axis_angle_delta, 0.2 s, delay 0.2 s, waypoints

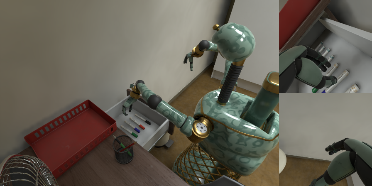R 349 -216 303, 0 0 -100, 81 -59 0, 81, tips 13 -10 103, 18 89 104, 3 90 105. L 503 211 96, 2 3 -100, -4 -100 -3, 22, tips 13 -22 105, 18 -57 105, 3 -57 105. Camera -29 650 819, 53 -55 -64, -74 -68 -3

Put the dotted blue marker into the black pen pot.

right position: 0.0 0.0 0.0; rotation: -1.00 -0.04 -0.05 0.2
left position: 0.1 1.6 -3.7; rotation: -0.26 0.57 0.78 1.9; gripper: 2.2; thumb: 0.0 -0.1 -0.1; index: 0.0 0.1 0.0; middle: 0.0 -0.1 0.0
